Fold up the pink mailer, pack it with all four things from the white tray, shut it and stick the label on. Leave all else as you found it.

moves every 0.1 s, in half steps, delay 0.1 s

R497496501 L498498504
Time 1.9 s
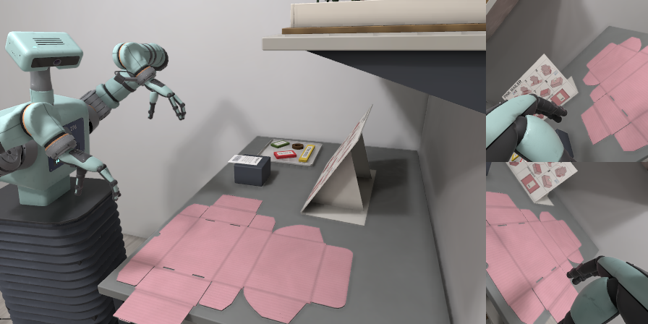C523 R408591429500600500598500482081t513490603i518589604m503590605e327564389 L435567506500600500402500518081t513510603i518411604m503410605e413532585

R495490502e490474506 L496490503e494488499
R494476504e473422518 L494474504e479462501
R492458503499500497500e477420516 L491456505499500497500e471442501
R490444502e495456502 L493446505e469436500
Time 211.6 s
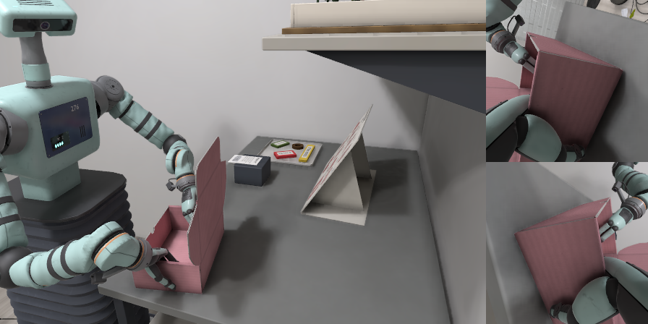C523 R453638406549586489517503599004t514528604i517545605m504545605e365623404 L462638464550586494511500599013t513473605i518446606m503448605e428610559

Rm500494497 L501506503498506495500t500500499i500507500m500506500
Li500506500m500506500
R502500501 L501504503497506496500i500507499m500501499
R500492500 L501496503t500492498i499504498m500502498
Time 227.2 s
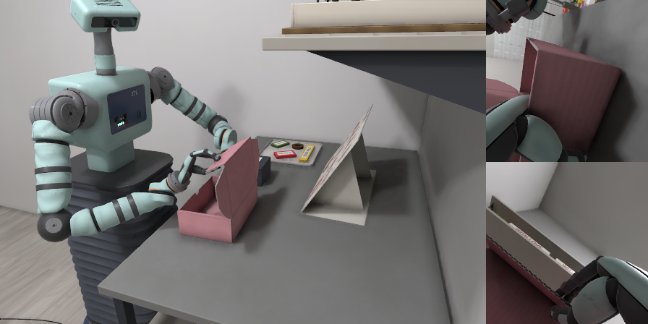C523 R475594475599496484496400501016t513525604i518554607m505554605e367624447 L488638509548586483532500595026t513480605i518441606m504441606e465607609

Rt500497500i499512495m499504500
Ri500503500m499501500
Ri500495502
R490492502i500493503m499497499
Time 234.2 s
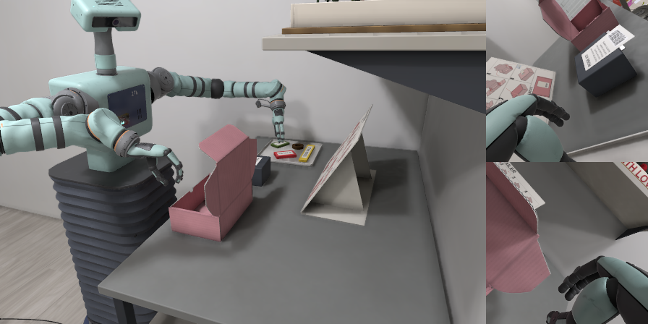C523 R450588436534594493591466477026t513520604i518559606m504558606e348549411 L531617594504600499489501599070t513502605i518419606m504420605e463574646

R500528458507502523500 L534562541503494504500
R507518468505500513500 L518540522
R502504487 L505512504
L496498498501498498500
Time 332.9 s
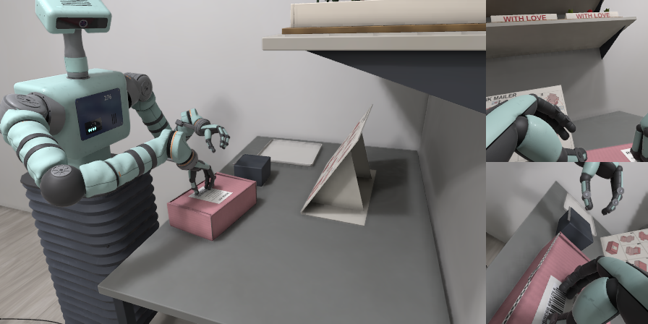C523 R461621490501600500568500573030t511518605i518561605m503561605e397581418 L472600523518561423416550520022t513478604i518444605m503444605e409624613

hold
Rt502500500
R498514499t502499500i500501500 Lt500501500i500498500m500498500
R498500499t503493500i500507500m500507501 Lt500507500i500492500m500492500
R498478499t503486499i500515499m500515500 Lt500512500i500487500m500487500
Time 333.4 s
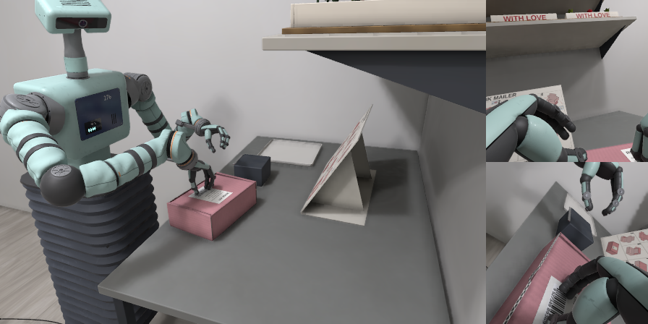C523 R460621490501600500568500573030t512518604i518560605m503560605e397581418 L472600523518561423416550520024t513479604i518442605m503443605e409624613

R493446483t501483500i500520499m500520500 L502494501t500514500i500486500m500486500
R481422462t499490500i500510500m500511500 L505490503
R469426436t499497500i500502500m500502500 L507486503t500506500
R462440417 L505484503
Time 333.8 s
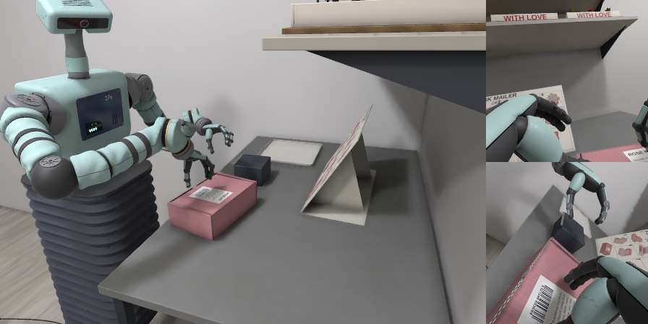C523 R458610484501600500568500573063t513502604i518578605m503578605e395574413 L474599523518561423416550520052t513493605i518428605m503428605e410624613

R458452407i500498500 L506486501
R457460404 L508486502
R470472432 L505490503
R486488473
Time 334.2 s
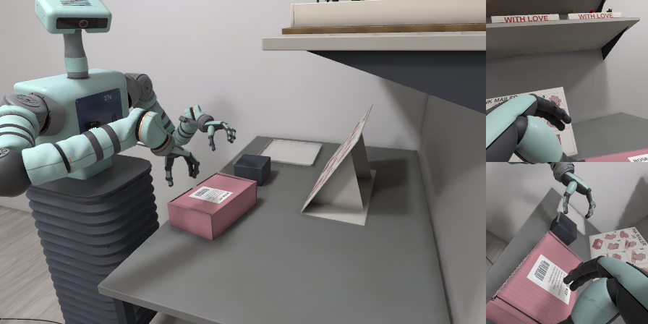C523 R450600464501600500568499573060t513503604i518576605m503576605e380565402 L475597523518561423416550520055t513494605i518427605m503427605e413623614

R497496496
hold
hold
L498496499
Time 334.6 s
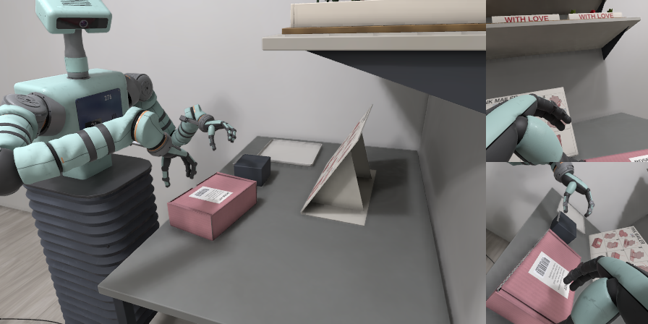C523 R450600463500600500568500573060t513503604i518576605m503576605e377564401 L476597524518561423416550520055t513494605i518427605m503427605e414623614

hold
hold
hold
hold
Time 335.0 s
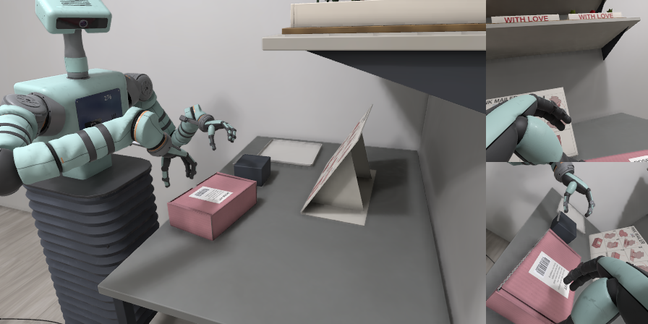C523 R449600462500600500568500573060t513503604i518576605m503576605e377564401 L476596523518561423416550520055t513494605i518427605m503427605e414623613

hold
hold
hold
hold
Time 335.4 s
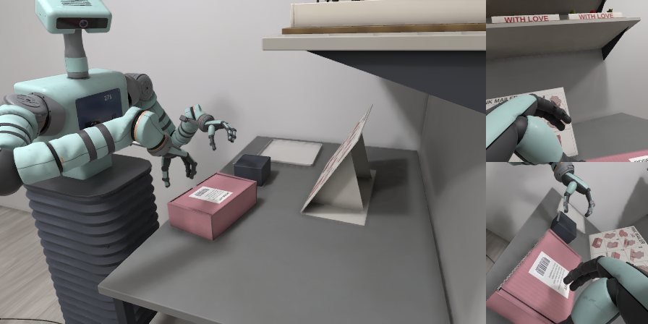C523 R449600462500600500568500573060t513503604i518576605m503576605e377564401 L476596523518561423416550520055t513494605i518427605m503427605e414623613

hold
hold
hold
hold
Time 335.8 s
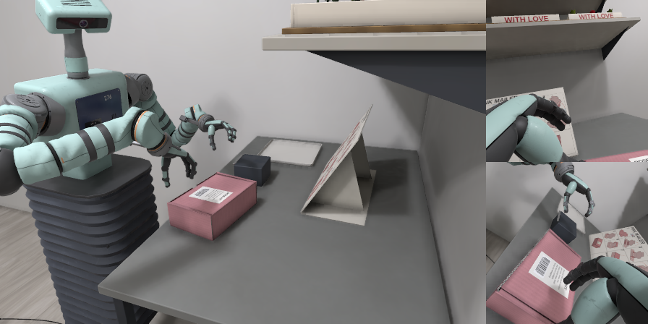C523 R449600462500600500568500573060t513503604i518576605m503576605e377564401 L476596523518561423416550520055t513494605i518427605m503427605e414623613

done
